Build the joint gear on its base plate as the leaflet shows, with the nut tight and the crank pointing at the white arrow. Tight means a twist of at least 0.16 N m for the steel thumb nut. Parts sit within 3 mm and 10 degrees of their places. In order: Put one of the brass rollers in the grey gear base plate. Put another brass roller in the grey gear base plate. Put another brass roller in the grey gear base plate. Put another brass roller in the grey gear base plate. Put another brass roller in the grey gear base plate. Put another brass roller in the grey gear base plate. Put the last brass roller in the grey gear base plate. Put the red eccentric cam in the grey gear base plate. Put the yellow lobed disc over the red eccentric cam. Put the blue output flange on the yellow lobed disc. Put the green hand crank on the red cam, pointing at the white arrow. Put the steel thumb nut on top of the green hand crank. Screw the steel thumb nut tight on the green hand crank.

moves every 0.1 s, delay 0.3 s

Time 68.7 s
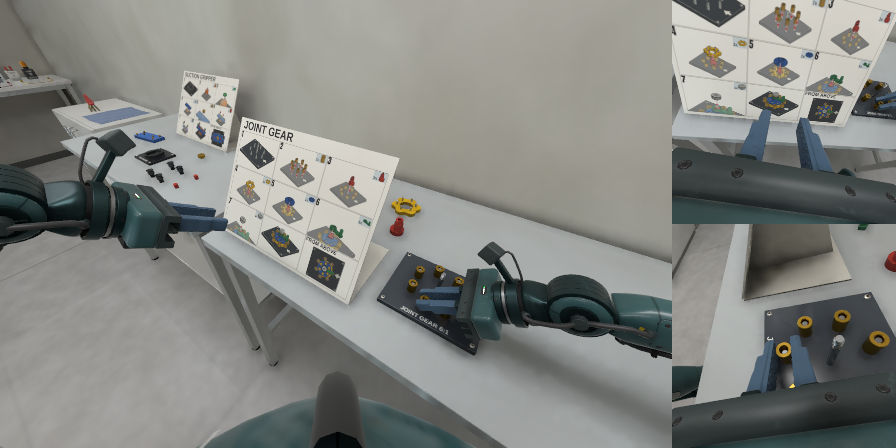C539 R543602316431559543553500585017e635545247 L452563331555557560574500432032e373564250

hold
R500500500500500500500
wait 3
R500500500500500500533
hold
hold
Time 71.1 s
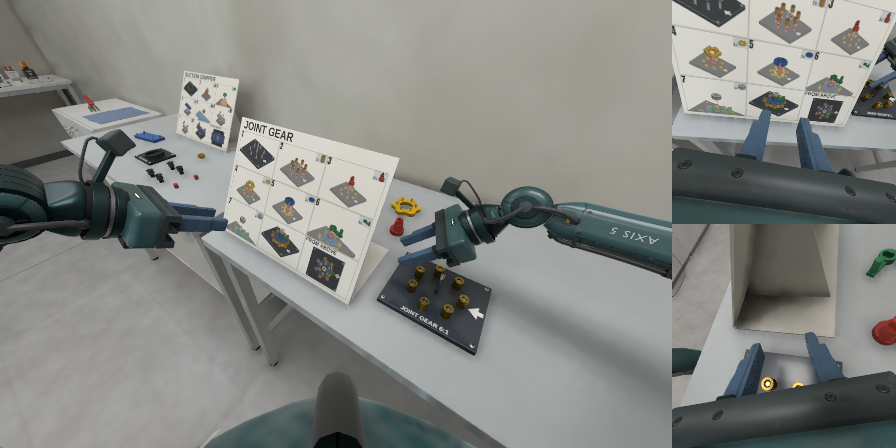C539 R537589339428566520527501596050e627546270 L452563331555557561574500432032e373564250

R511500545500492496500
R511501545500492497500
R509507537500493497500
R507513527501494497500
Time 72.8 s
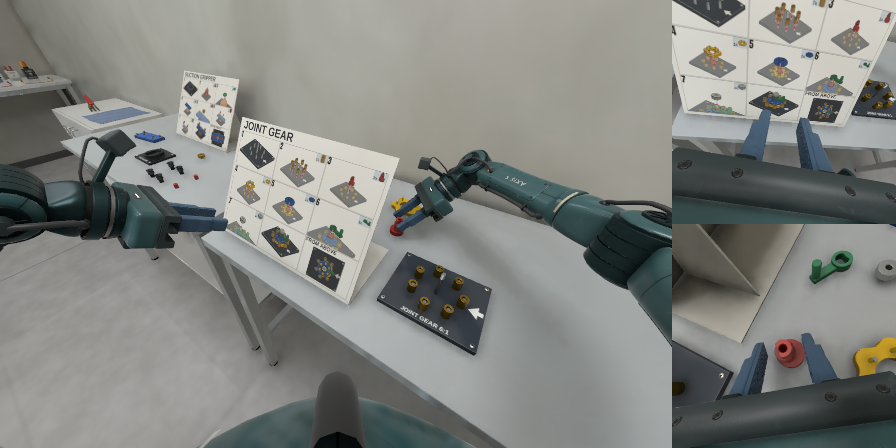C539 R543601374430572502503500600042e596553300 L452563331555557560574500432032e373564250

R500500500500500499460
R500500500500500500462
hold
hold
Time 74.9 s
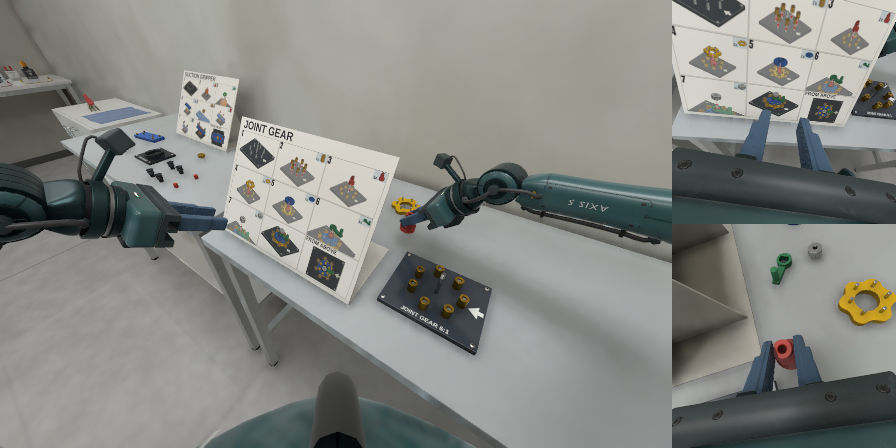C539 R546590364451572549570500571023e620537281 L452563331555557560574500432032e373564251

R504494487500519500500
R504494487500519501500
R505494487500519501500
R505495486500519500500
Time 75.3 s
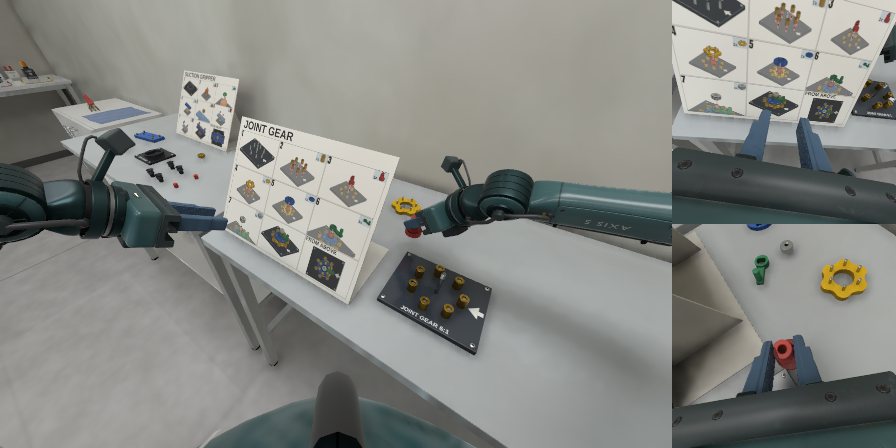C539 R547588358467572561587499549023e623535278 L452563331555557560574500432032e373564251

R504495485500519500500e495496507
R504495485500519500500e493496509
R505494485500518500500e491496510
R505495485500518500500
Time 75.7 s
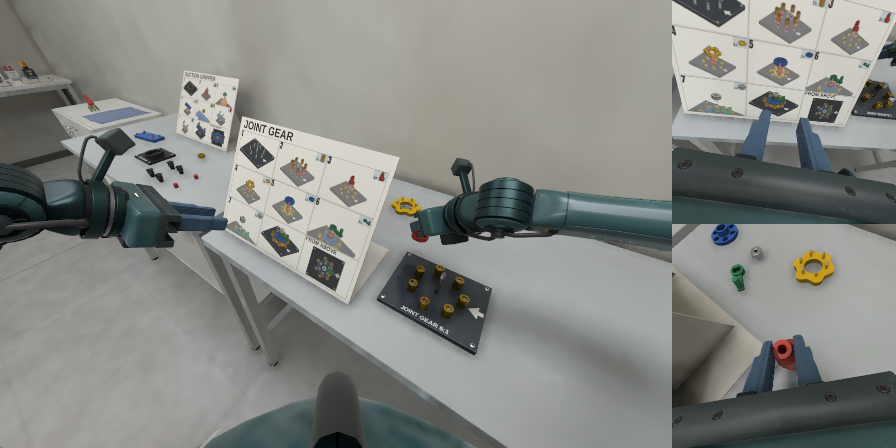C539 R549585352485572568598500521023e622536278 L452563331555557560574500432032e373564251

R505494485500519500500
R504495484500519499500
R504496484499519499500
R504496483499519500500
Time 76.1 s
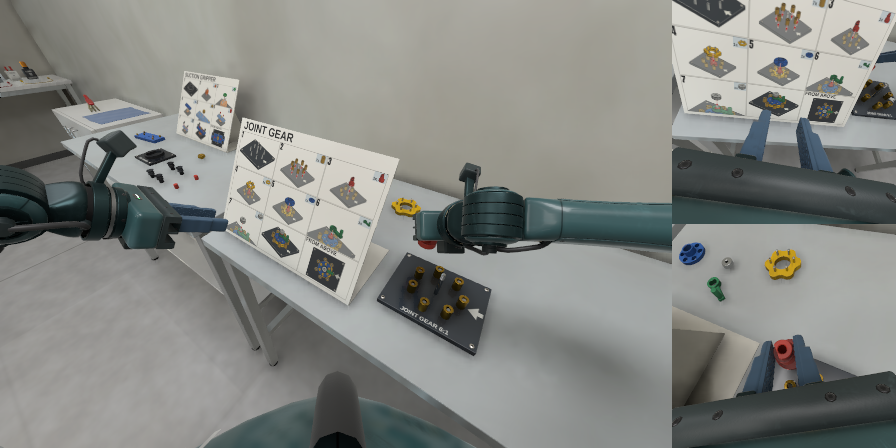C539 R551583345504572570600500493023e619535282 L452563331555557561574500432032e373564250

R504496483500519500500e485495514
R505497483500518500500e485494512
R504497483500518500500e484489512
R504498482500519500500e481482512
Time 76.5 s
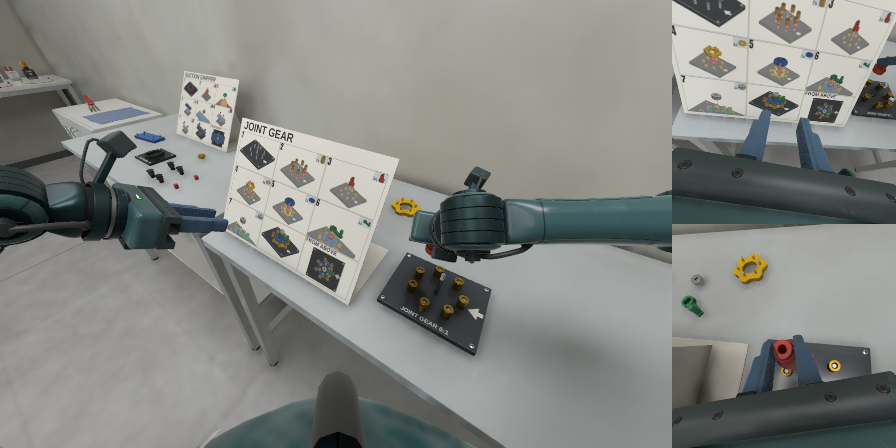C539 R553581337524572565594500465023e613534288 L452563331555557560574500432032e373564250

R504501482500519499500e479480512
R504504486500516500500e483484508
R503506491500513500500e486487506
R501506495499509500500e490493505
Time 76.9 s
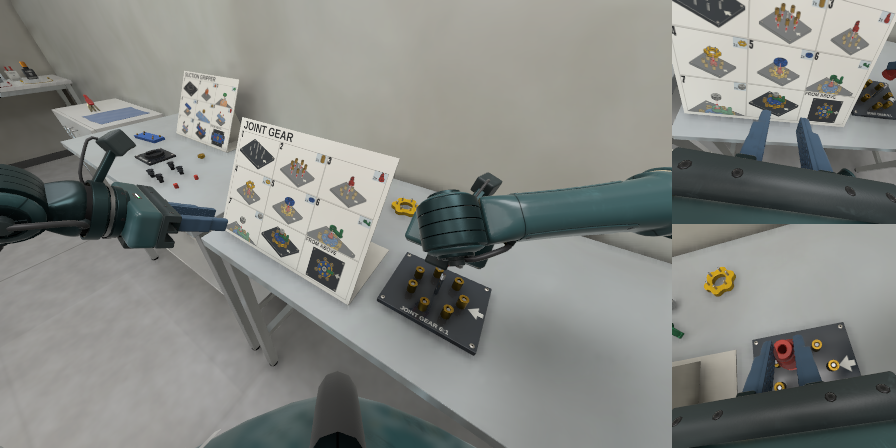C539 R555580329542572556580500440023e606528294 L452563331555557561574500432032e373564250

Re496496502
R500500500
hold
hold
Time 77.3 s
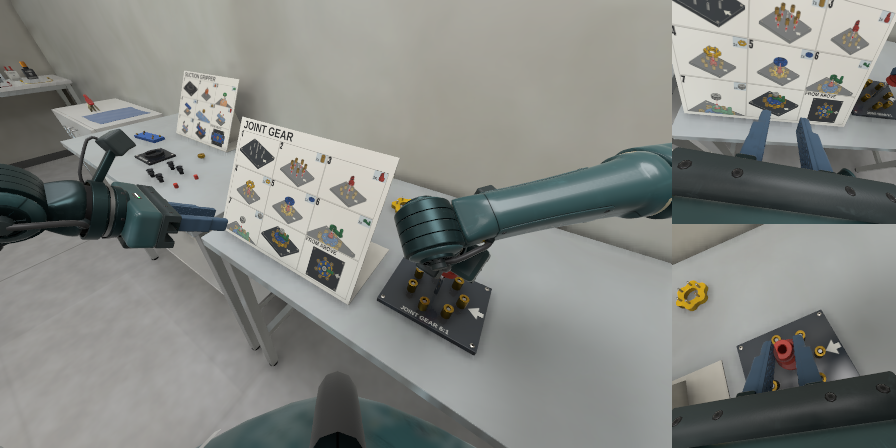C539 R556582325552572546566500425023e600523297 L452563331555557560574500432032e373564250

R500502500500499500500
R499504500500498500500e500497500
R499505500500498500500e498495500
R500505500e498495500
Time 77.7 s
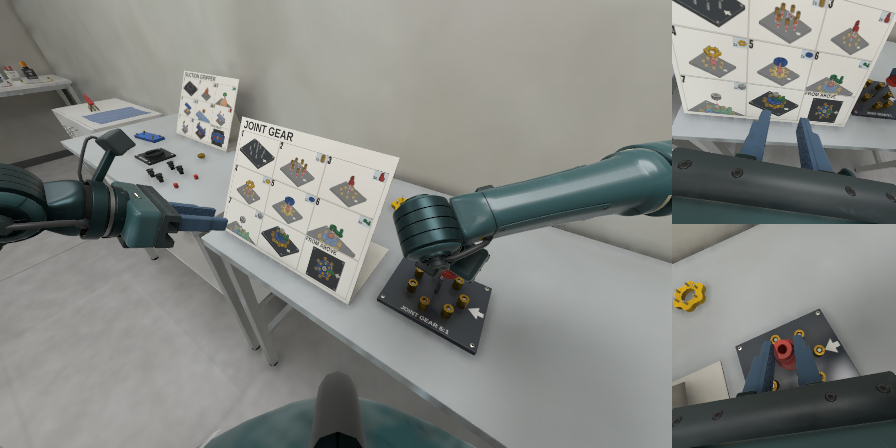C539 R556582325553572545566500425023e600522297 L452563331555557560574500432032e373564251

R500505500e498498501
R500505500e498499501
R500506500
R500505501
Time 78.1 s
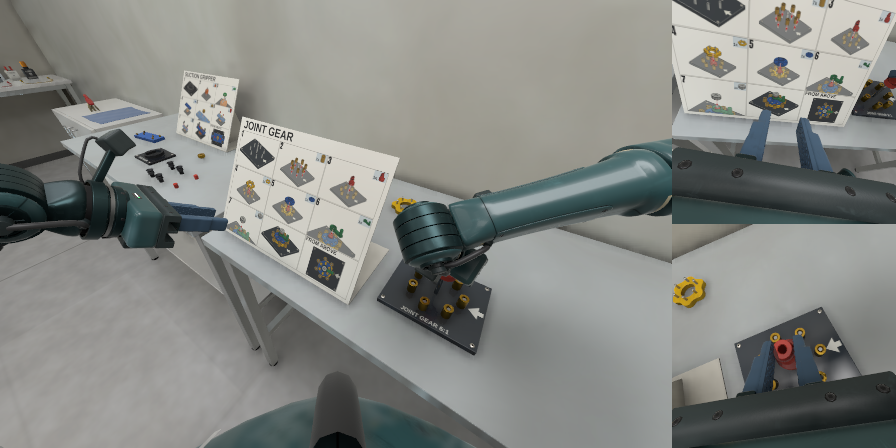C539 R556584325551572546567499426023e599521297 L452563331555557560574500432032e373564250

hold
hold
R500510500
R500519500
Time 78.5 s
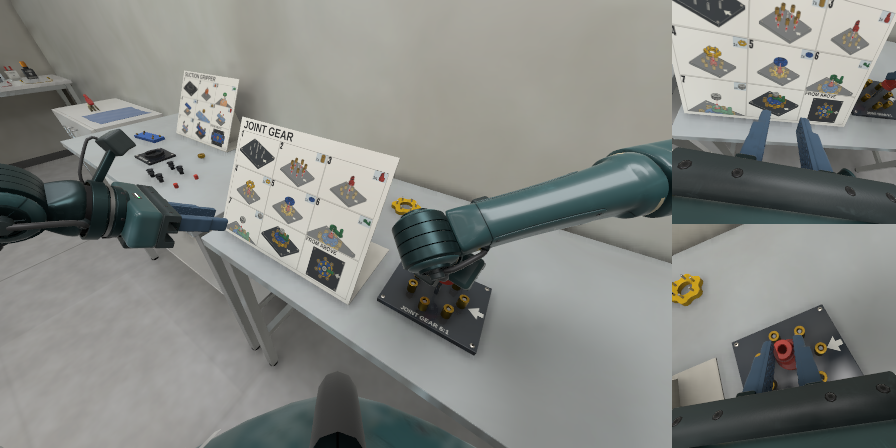C539 R556586325552572546567499426023e598521297 L452563331555557560574500432032e373564251

R500522500
R500520500
R500517500
R500514500
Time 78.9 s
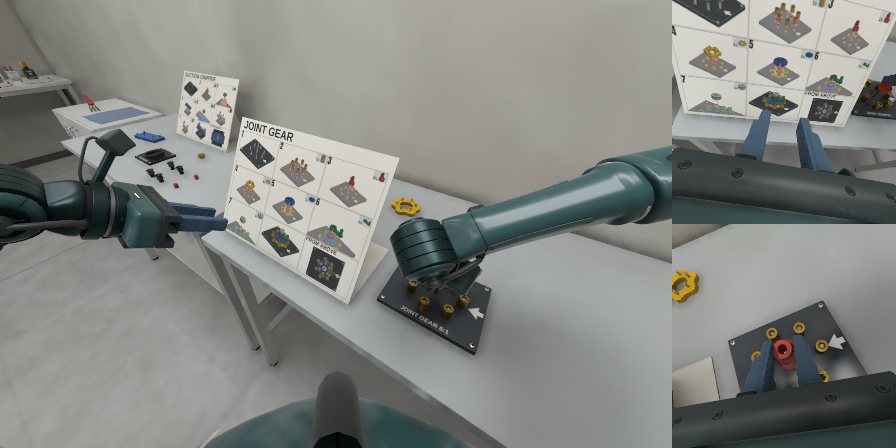C539 R556591325552572546567499426023e598524298 L452563331555557560574500432032e373564251

R499510500
R499507500
hold
hold
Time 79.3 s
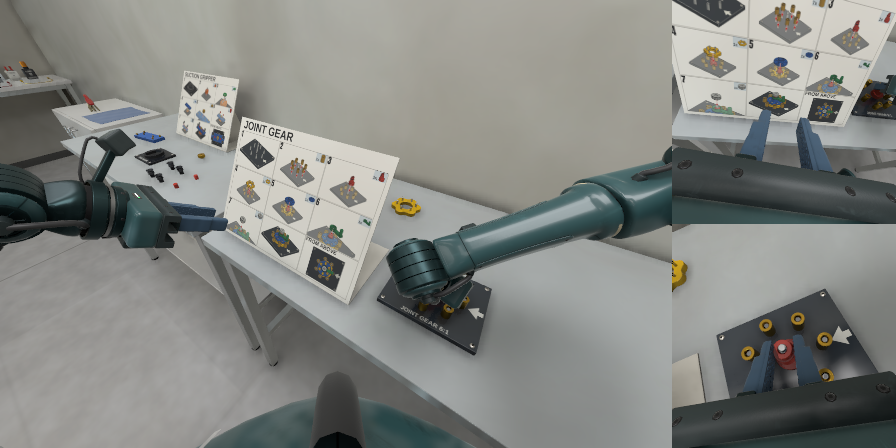C539 R556598325552572546567500426023e596528300 L452563331555557560574500432032e373564250

hold
R500500500500500500500
hold
hold
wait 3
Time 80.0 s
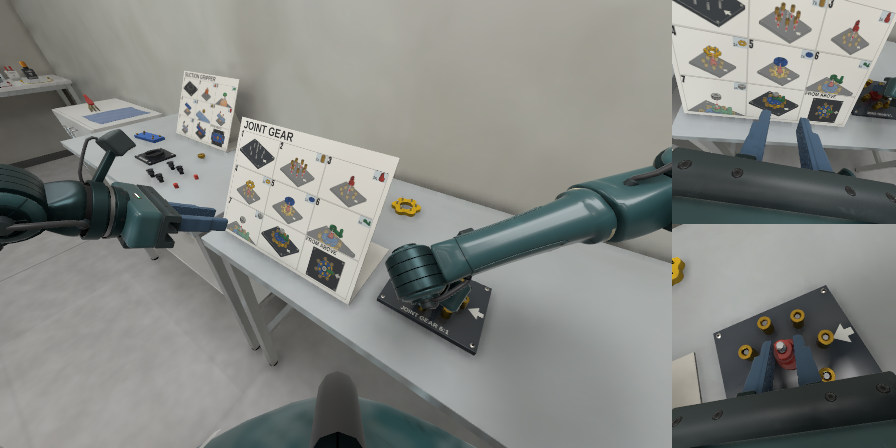C539 R556600325552572547567500426023e596529300 L452563331555557560574500432032e373564250

hold
hold
R500500500500500500527
hold
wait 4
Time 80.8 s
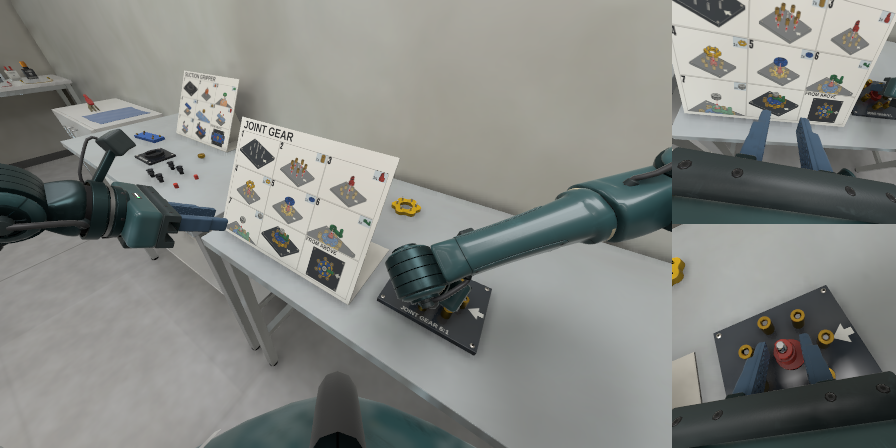C539 R556600325552572547567500426042e596529300 L452563331555557560574500432032e373564250

R501495501500499500500
R502478506500494500500
R505461511500490500500
R509455517501488499500
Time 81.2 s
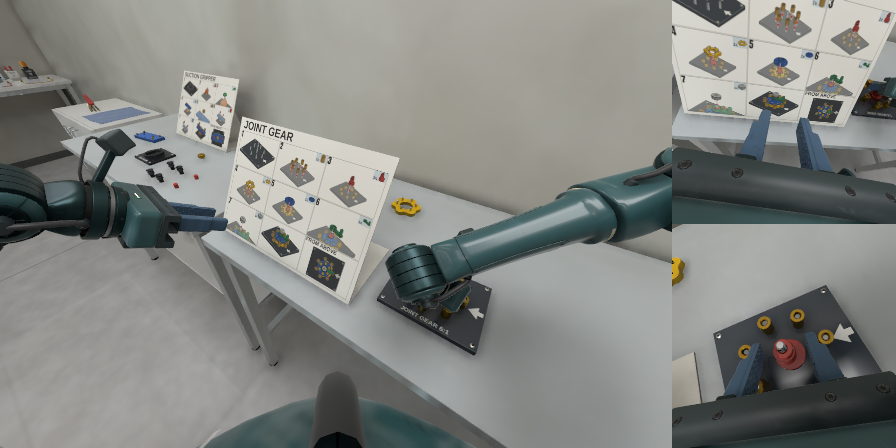C539 R556599325552572547567500426050e596529300 L452563331555557560574500432032e373564250

R512456522501486499500
R514458527501485499500e531479468
R515460529502484499500
R516462531502484499500
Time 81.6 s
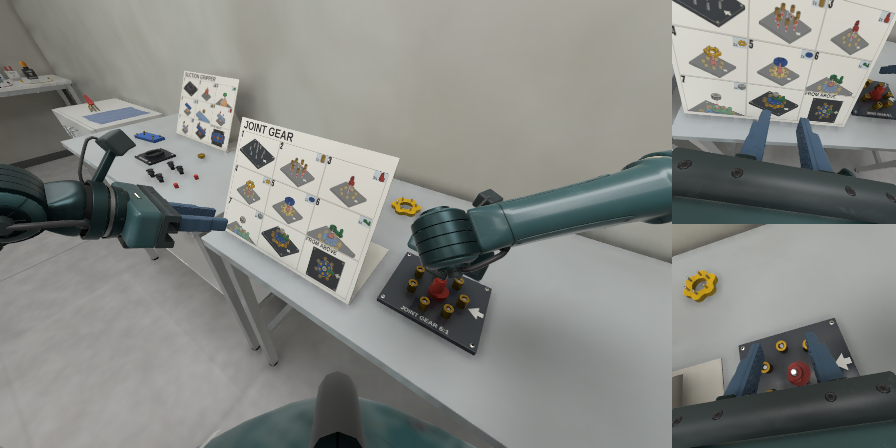C539 R559583331544571555578500438050e604521294 L452563331556557560574500432032e373564251

R516463533502484499500
R515464535502483499500
R514466536502483499500
R513468538503483499500e509500487
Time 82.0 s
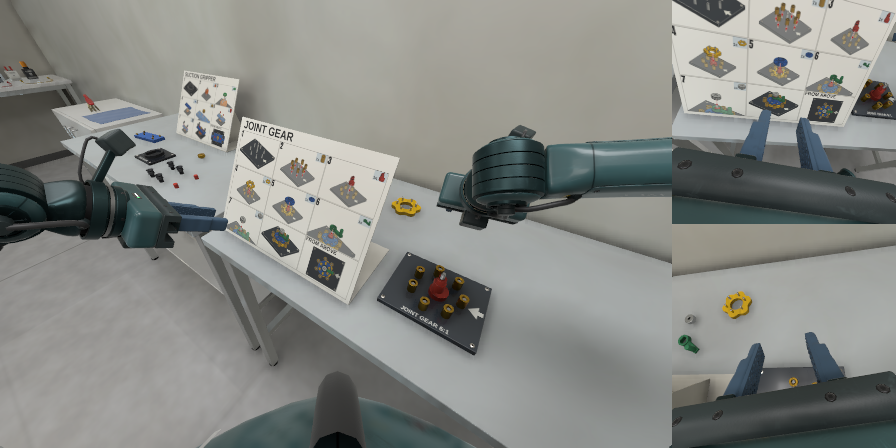C539 R566565344530569566591500458050e616515280 L452563331556557560574500432032e373564250

R512471539503483499500e505499492
R509475540503483499500e501500499
R506480541503482500500e497501505
R501489541503482500500
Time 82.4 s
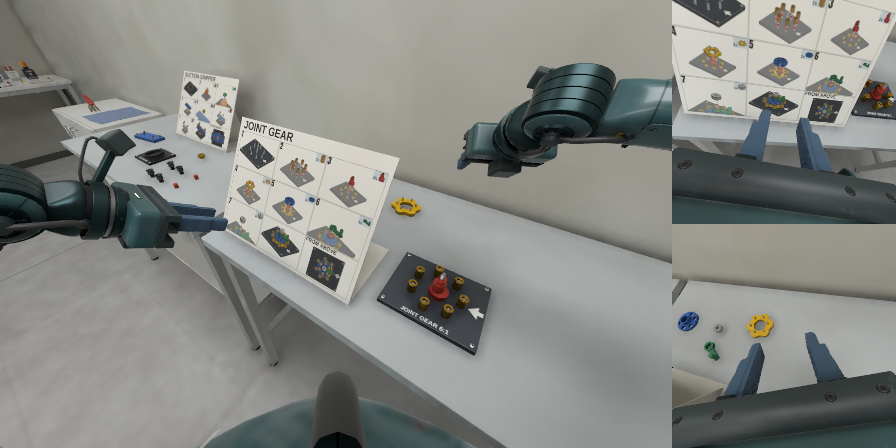C539 R572550360513567574599500483050e622516272 L452563331555557561574500432032e373564250

R496499540502483500500
R490512537502482500500
R486524534501482500500
R483536528500483500500
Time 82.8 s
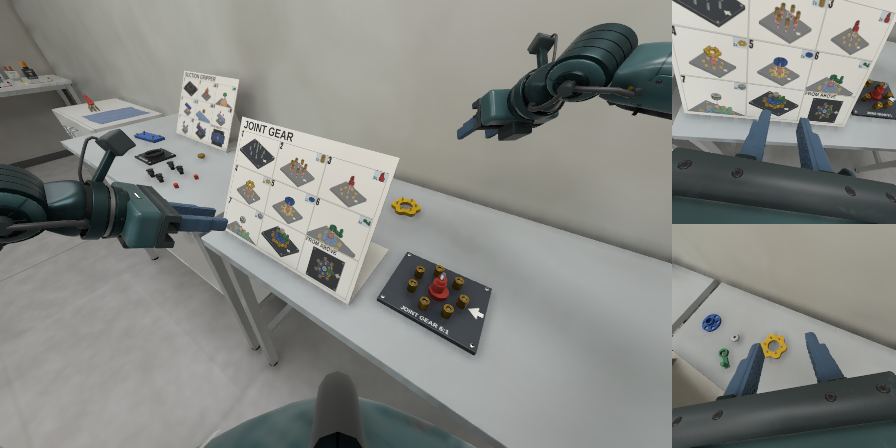C539 R574543378493563577600500510050e621516274 L452563331555557561574500432032e373564251

R481543523500484500500
R482548518500485500500
R484550514500486500500
R485551511499487500500
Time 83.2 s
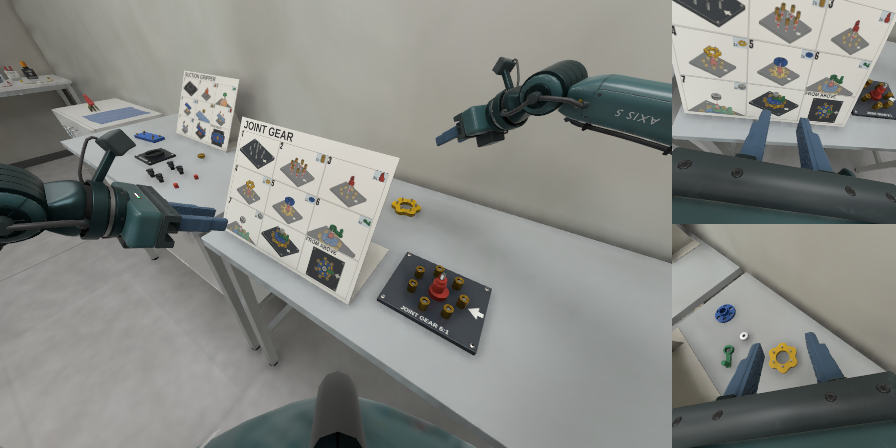C539 R569554392473562573594500535050e616522283 L452563331555557561574500432032e373564250

R487551509499488500500
R489550507500488500500
R491549505500489500500
R493542503500491500500
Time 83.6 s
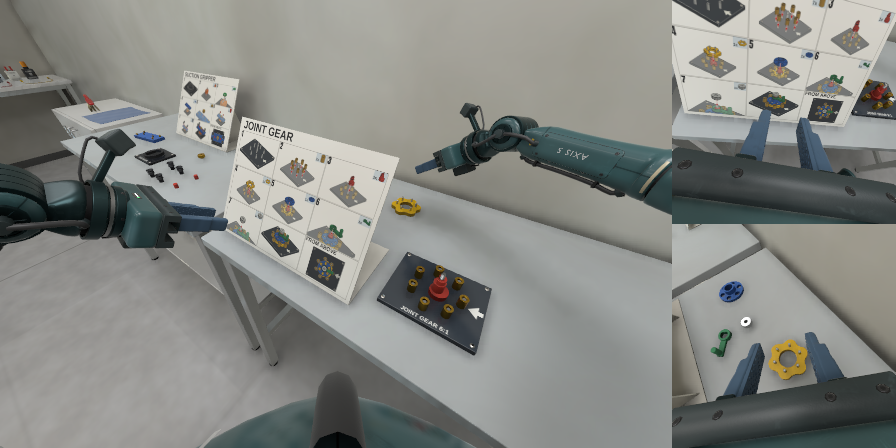C539 R562575399458563566584500554050e610535291 L452563331555557561574500432032e373564250

R495533501500493499500
R498518500
R499505500500499500500
hold
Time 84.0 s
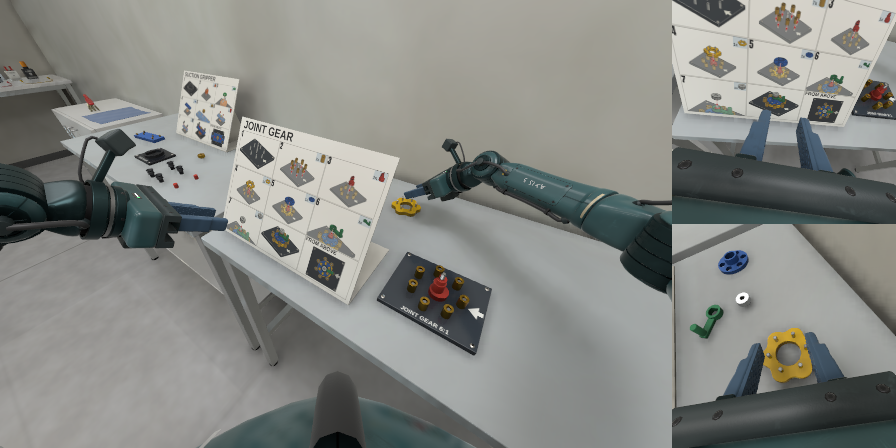C539 R559595401449563558575500566050e603549296 L452563331555557560574500432032e373564250

R500500500
R500500500500500500530
hold
hold
hold
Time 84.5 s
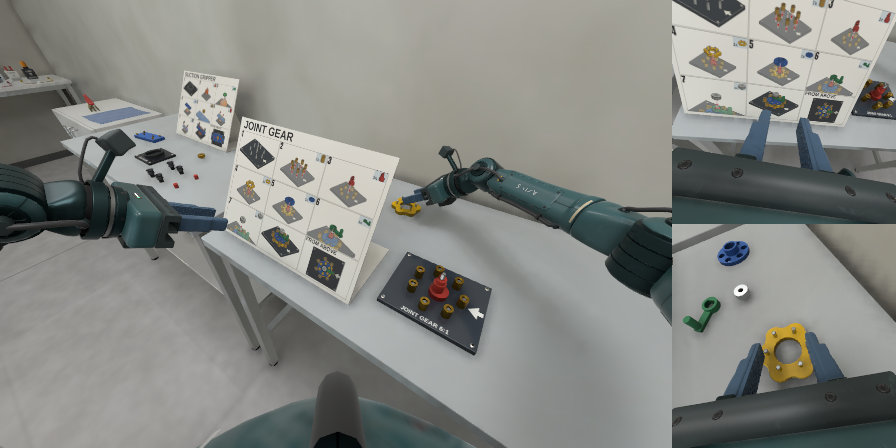C539 R558598401448563557574500567050e601552297 L452563331555557560574500432032e373564250

hold
hold
hold
R500501500
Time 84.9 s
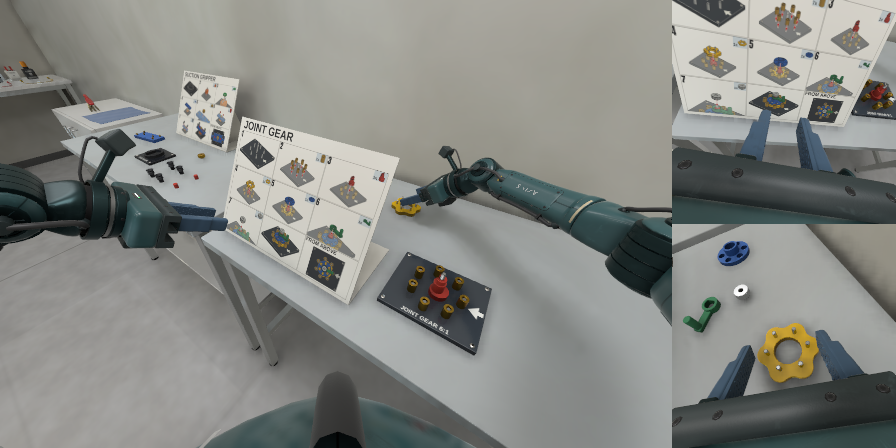C539 R558598401448563557574500567078e601552297 L452563331555557560574500432032e373564250

R500503501
R497506503
R494509505
R495510505
R496509504
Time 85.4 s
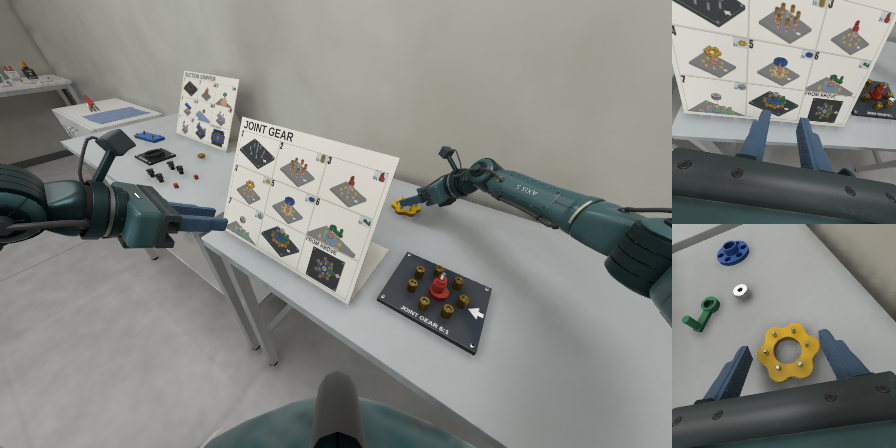C539 R558598402448563557574500567080e601553297 L452563331555557560574500432032e373564251

R498505502
hold
hold
R500500500500500500460
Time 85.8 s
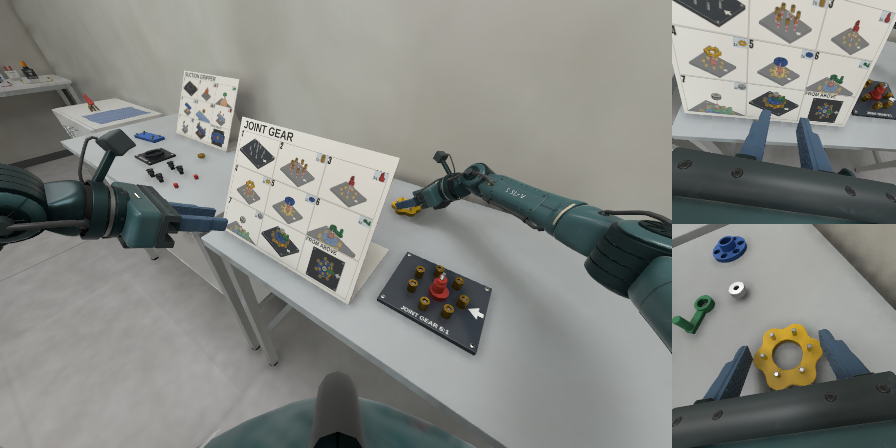C539 R556602404448563557574500567080e597555299 L452563331555557560574500432032e373564250

R500500500500500500460
R500500500500500500460
R500500500500500500460
R500500500500500500460
R500500500500500500490
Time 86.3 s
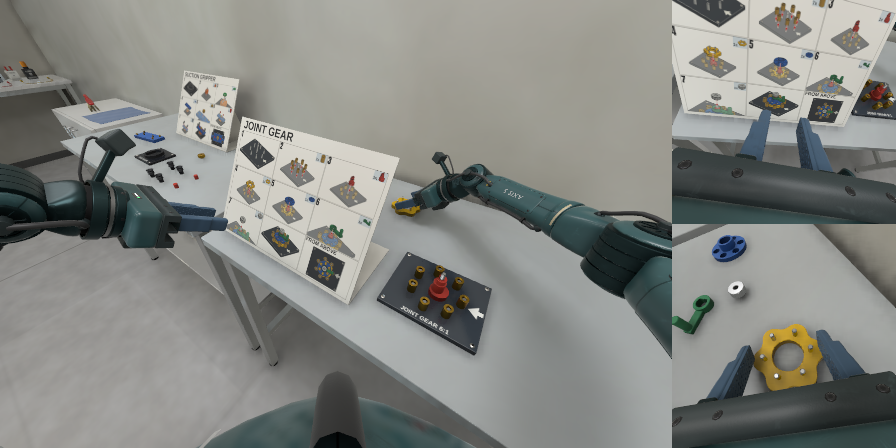C539 R556603404448563557574500567070e596555299 L452563331555557560574500432032e373564250

R500497497500500500490
R500483486500498500490
R500470472500497500500
R500472460500496500500e541474473
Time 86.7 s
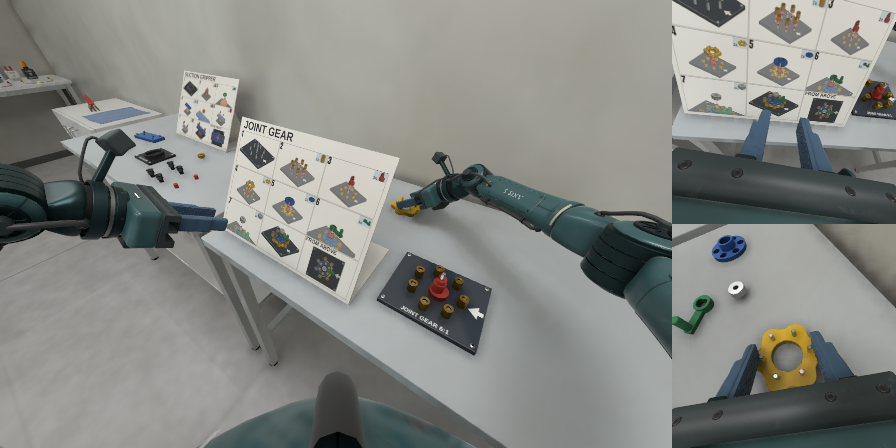C539 R556603404448563557574500567061e596555299 L452563331555557560574500432032e373564250

R499480453500496500500e539478470
R499486450500496500500
R499488449500496501500
R499488449499496501500
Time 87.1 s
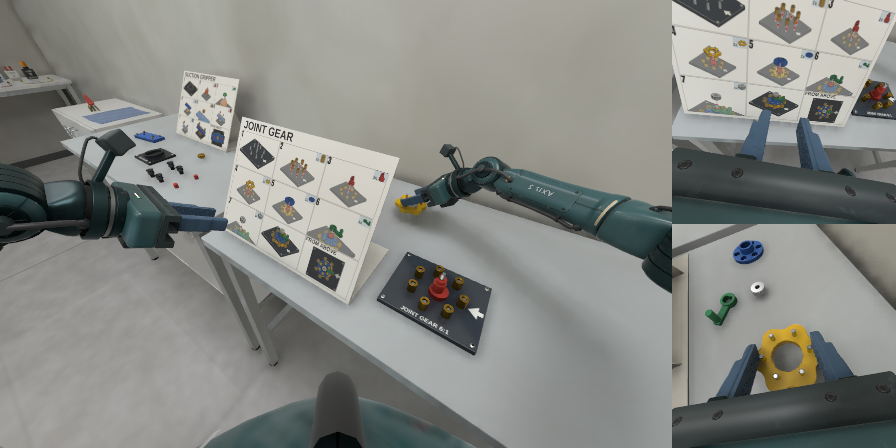C539 R556593392446563556572500570061e609548292 L452563331556557560574500432032e373564251

R499488449499496500500
R498487449500496500500
R498488449500496501500
R499488449499496501500
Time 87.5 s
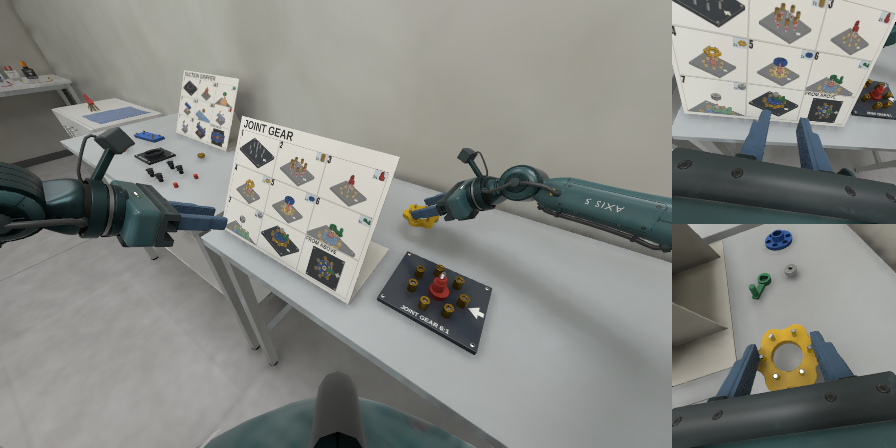C539 R556587370443563553568500573061e623542276 L452562331556557560574500432032e373564251

R499489449499496500500
R499490449500496500500
R499493452500496500500
R499501461500497500500
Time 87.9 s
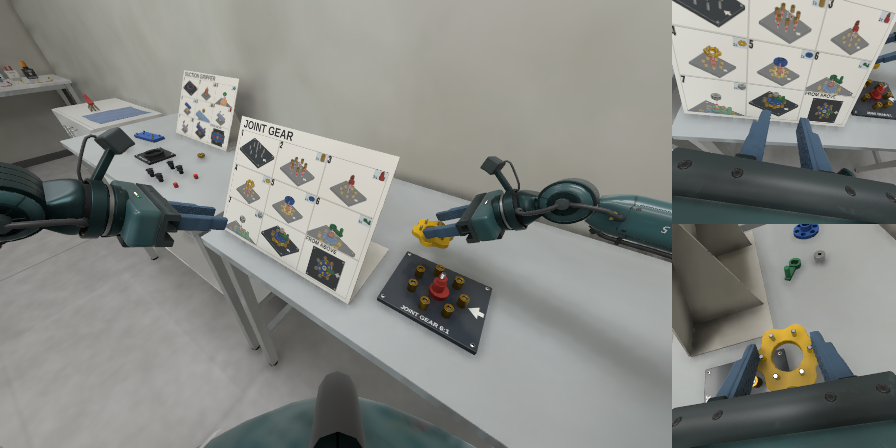C539 R555582348440563550564500577061e632540260 L452562331556557560574500432032e373564251

R499510473500497500500
R499516486
R500518495
R500518499499500500500
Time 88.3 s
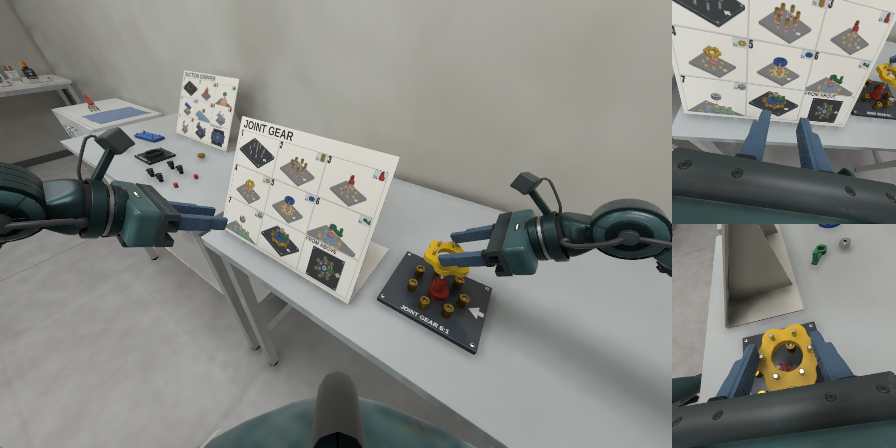C539 R555580327438563547560499580061e636540244 L452562331556557560574500432032e373564251

R500516500
R500510500
hold
hold
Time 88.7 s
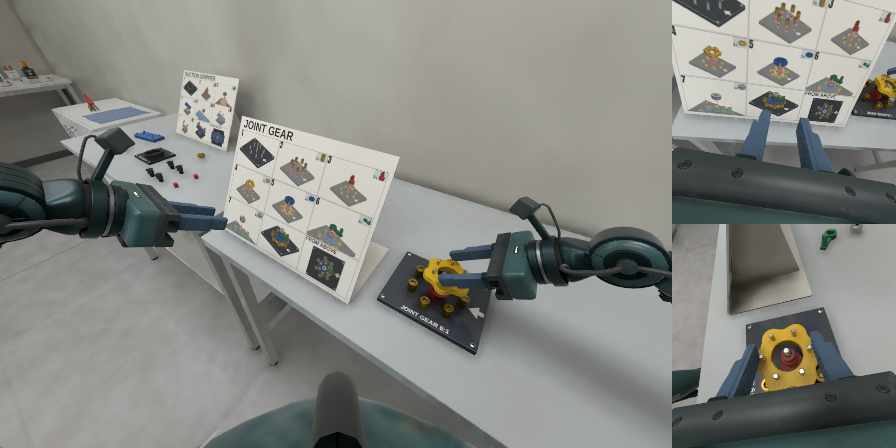C539 R554587324437563546559500581061e636541242 L452562331555557560574500432032e373564251

hold
R500501501
R499503501
R498504501
R499505501
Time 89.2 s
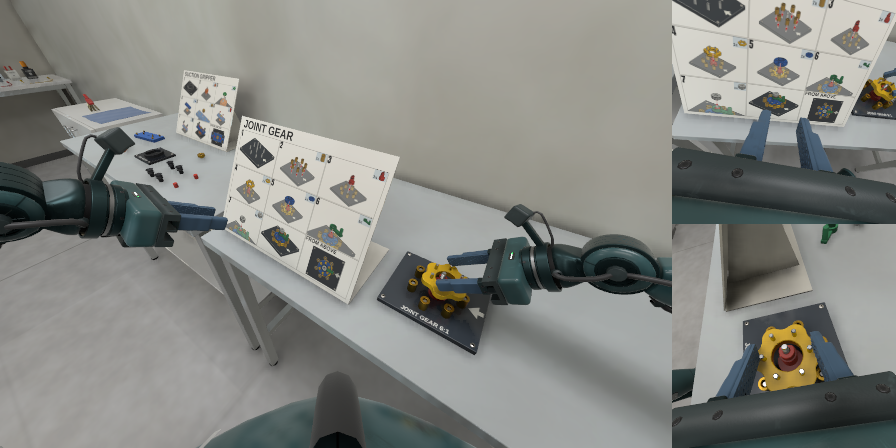C539 R554590324437563546559500581061e636541242 L452562331555557560574500432032e373564251

R500506500
R500505500
R500505500
R500506500
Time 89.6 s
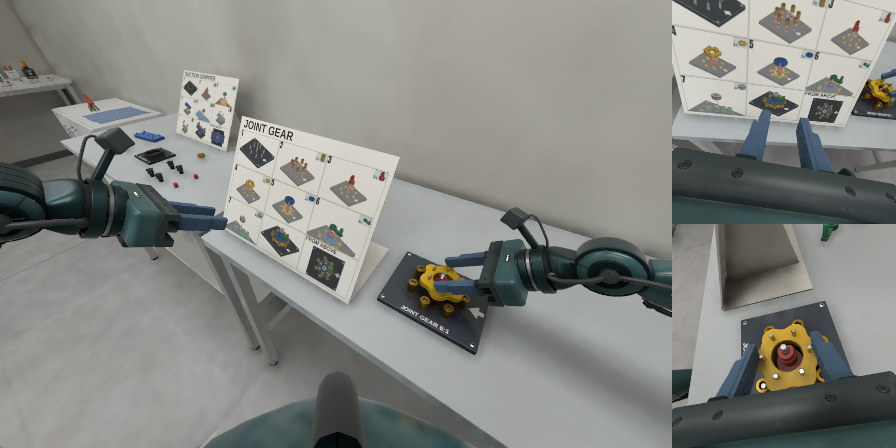C539 R554592324437563545559500581061e636541243 L452562331555557560574500432032e373564251

R500506500
R500505499
R500505499e500498503
R500505500
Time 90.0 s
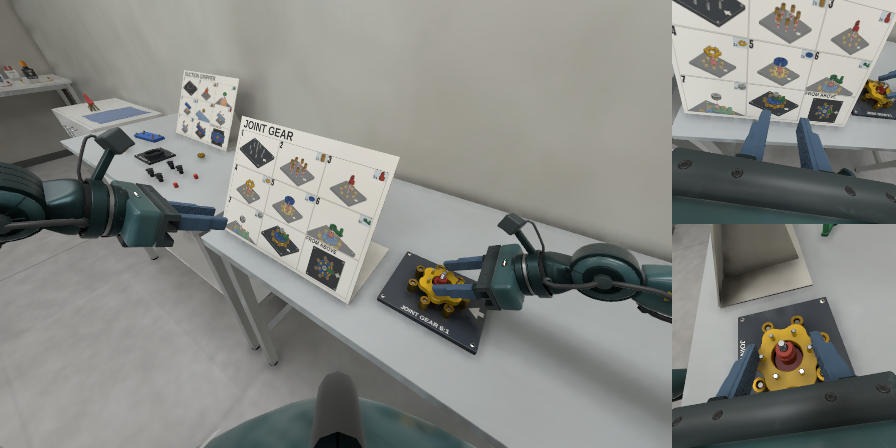C539 R554595324437563545559500581061e636542244 L452562331555557560574500432032e373564251

R500505500
R500506499500499500500
R500505500
R500505500
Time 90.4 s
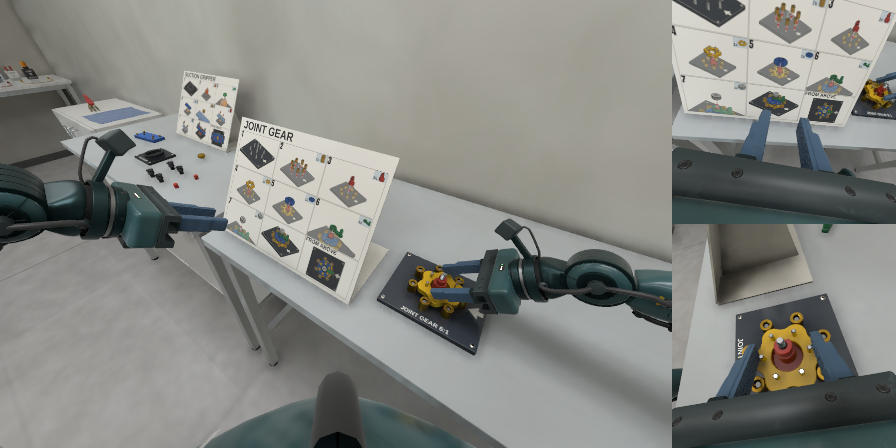C539 R554597324437563546559500581061e636542245 L452563331555557560574500432032e373564250

R500504500
hold
hold
R500501500500500500515
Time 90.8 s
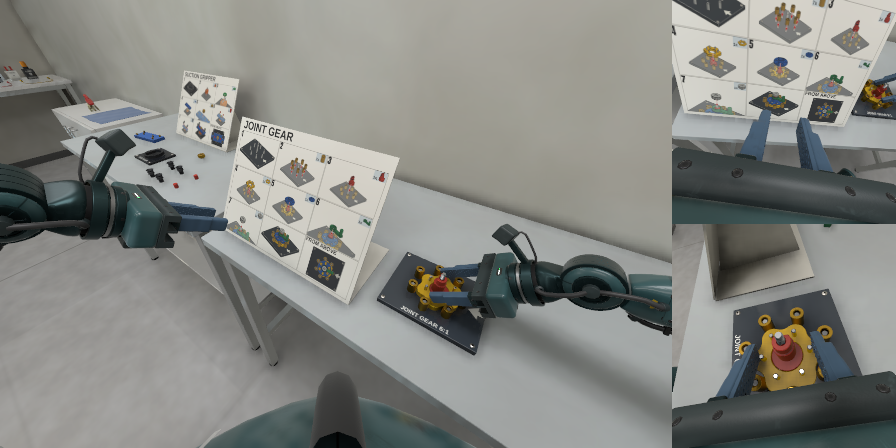C539 R554600324437563545558500581061e636542246 L452563331555557560574500432032e373564250

R500501500500500500503
R500495502
R502476508500501501500
R504461518501502502500
R508465532502502501500
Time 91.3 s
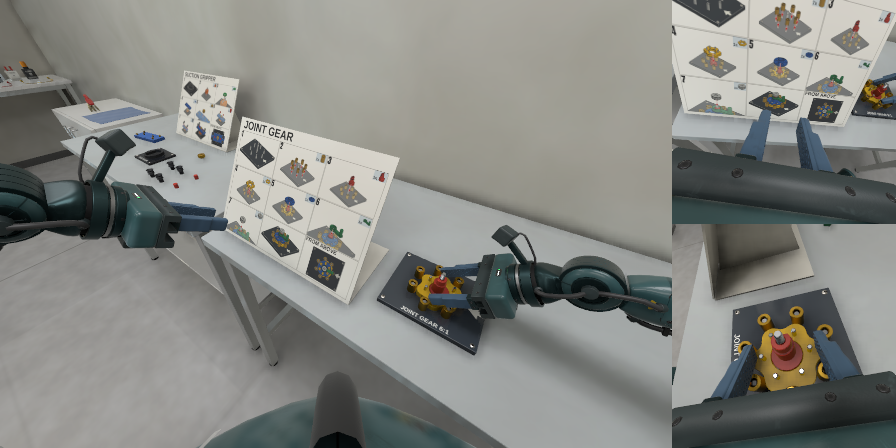C539 R554600324437563545558500581069e636542246 L452563331555557560574500432032e373564250

R510476544501502501500
R512487550501502502500
R512495550501502502500e491499532
R511501542501502501500e490499528
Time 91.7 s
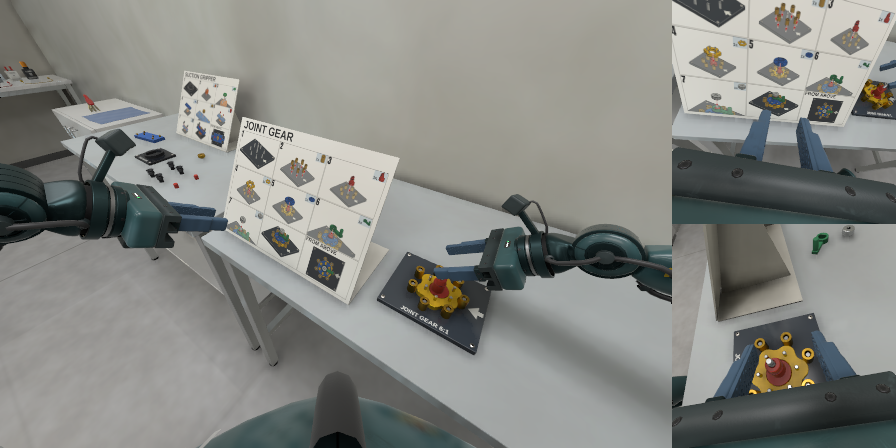C539 R556587332437561548560500580064e636541248 L452563331555557561574500432032e373564251

R508502532
R504503516501501500500
R502501505
hold
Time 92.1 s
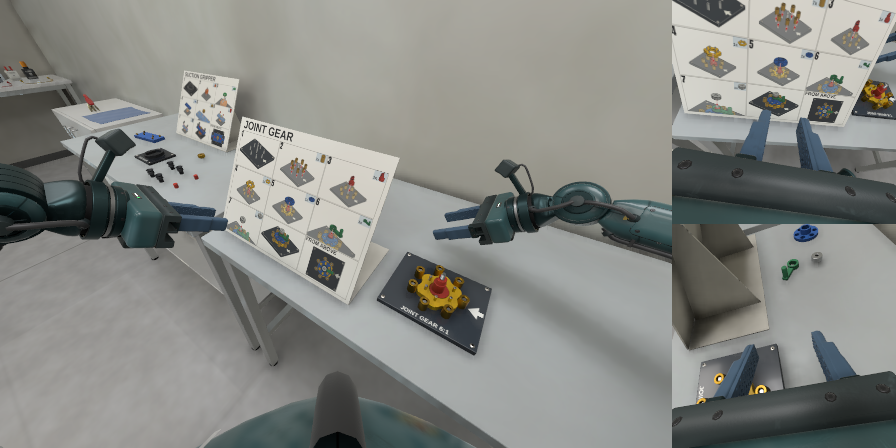C539 R561584353436559550562501579064e632541261 L452563331555557560574500432032e373564250

hold
B501501500
B507505500
B517511500
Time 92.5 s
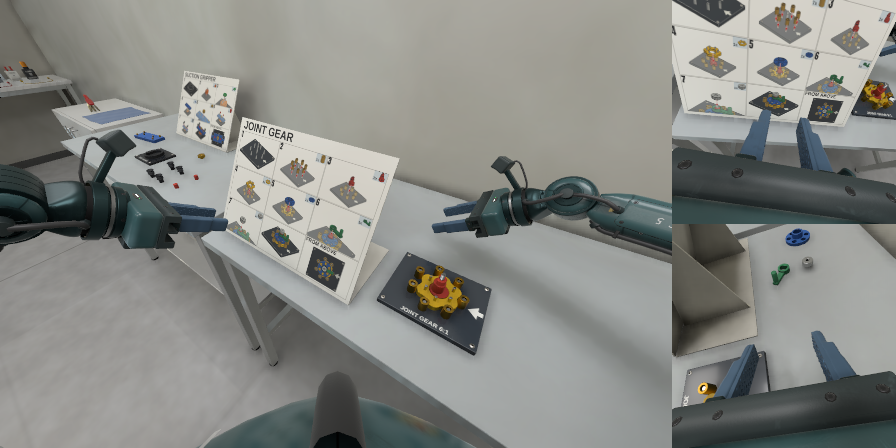C539 R562584357437559550562500578064e631541263 L452563331555557561574500432032e373564250

B529519500
B538525500
B544529500
B546531500
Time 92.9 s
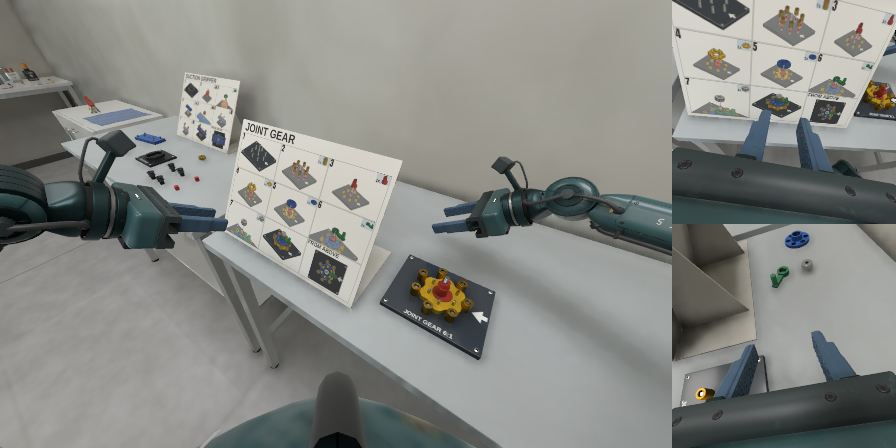C539 R562584357437559551563500578064e630542264 L452563331555557561574500432032e373564251

B546531500
B543529501
B536524501
B527518500
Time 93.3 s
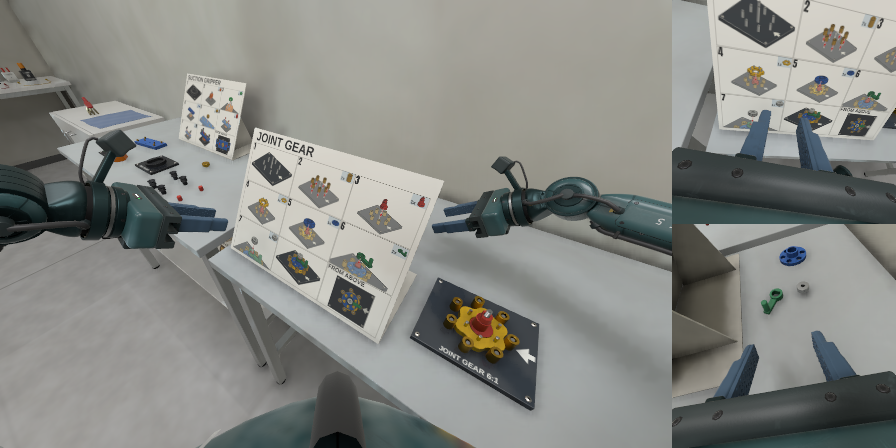C539 R562585357437559551563500578064e631541263 L452563331555557561574500432032e373564250

B517511500
hold
hold
hold
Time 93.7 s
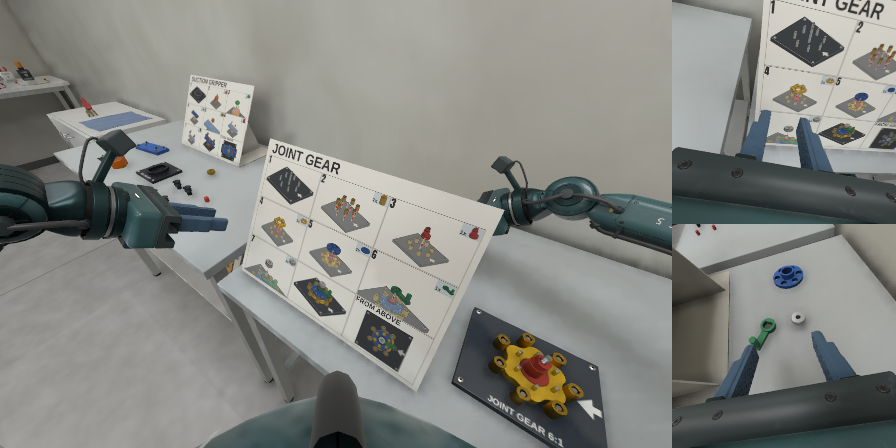C540 R562585357437559550563500578064e631541263 L453563331556557560574500432032e373564250

hold
hold
hold
hold
